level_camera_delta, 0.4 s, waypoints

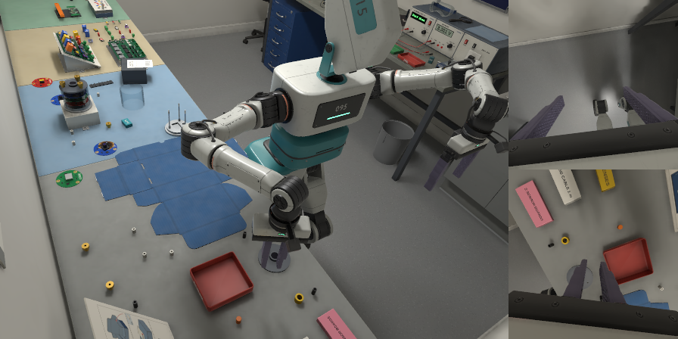R 137 802 524, 0 100 1, -100 0 -1, 28. L 666 713 797, 0 100 0, -86 0 -50, 128. Base. Camera 948, 8 68 73, 99 -11 0

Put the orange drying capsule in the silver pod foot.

R434574410499520500500 L500500500 B500500500
